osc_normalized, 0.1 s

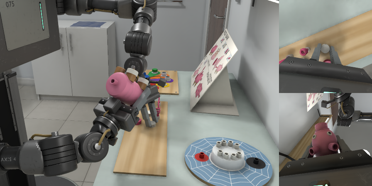R 570 -103 999, 23 88 42, -97 25 0, 65. L 565 73 804, 34 -13 -93, -35 -94 0, 29. Camera 832 -777 1305, -32 86 -40, 94 35 1

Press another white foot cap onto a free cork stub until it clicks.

[0.000, 0.000, 0.000, 0.000, 0.000, 0.000, 0.00, 0.000, 0.002, 0.057, 0.000, 0.000, 0.000, 1.00]
